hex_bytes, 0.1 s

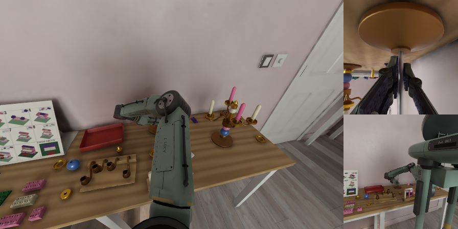R -95 499 597, 73 57 38, -46 0 89, 7. Base. Camera 562, 0 59 80, 100 0 0

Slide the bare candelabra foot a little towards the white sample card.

7D77FE7E4800800800FFF800800800
